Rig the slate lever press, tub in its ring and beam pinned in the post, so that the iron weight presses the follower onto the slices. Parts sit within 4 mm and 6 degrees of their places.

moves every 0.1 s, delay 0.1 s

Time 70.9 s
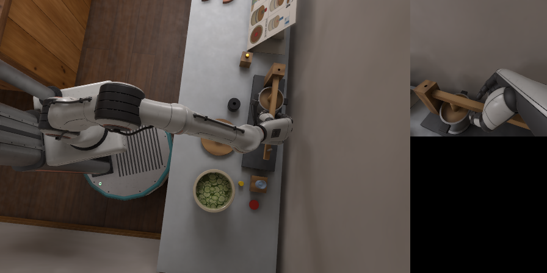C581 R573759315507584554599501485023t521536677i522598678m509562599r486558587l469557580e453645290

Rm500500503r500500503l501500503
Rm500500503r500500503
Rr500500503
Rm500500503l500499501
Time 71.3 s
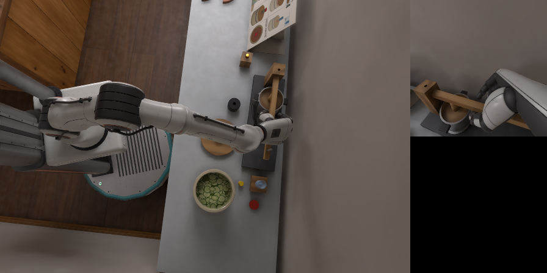C581 R573759315507584554599501485024t521535677i522598678m509563603r486558592l470556584e453645290

Rr500499502l500499501
R499494499
R498483496
R497475495502501499500
R495475499506504499500
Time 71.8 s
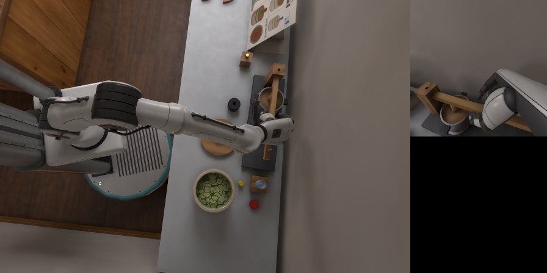C581 R573754314507584554599501485023t521535677i522598678m509562605r486557594l469555585e452643289

R491479510509507498500
R484485523510509497500
R478491532510509497500
R474501537509507498500
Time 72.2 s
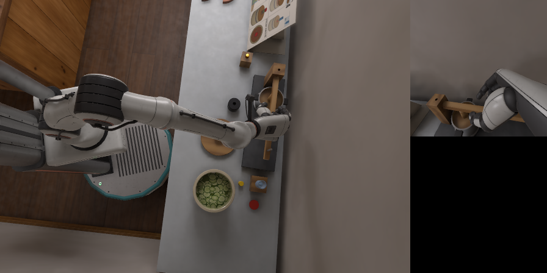C581 R569746321517575563597500474023t521536677i522598678m509562605r486557594l469555585e445637291

R471509538507504498500
R469515538505502499500
R469519539505502499500
R471521539505501499500
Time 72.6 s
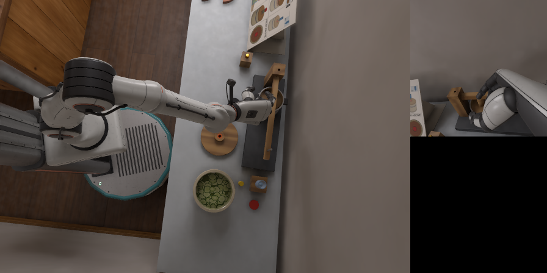C581 R555751340524568569595500468023t521536677i522598678m509562605r486557594l469555585e440633300

R472524539505500499500
R476525539506500498500
R480526539506500498500
R487528540508500497500
